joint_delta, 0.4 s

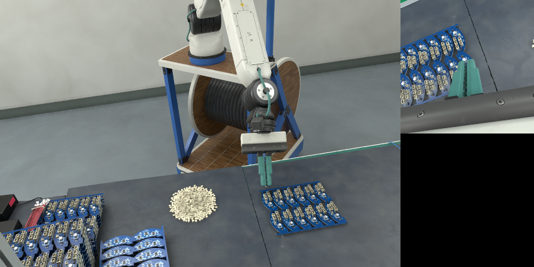R joints -49 52 85 -97 10 106, 818 578 55, 58 40 -71, 58 -82 0, 2. Camera 1346 839 601, -63 -55 -56, -61 79 -10

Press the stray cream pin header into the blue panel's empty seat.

R487498478630452319498
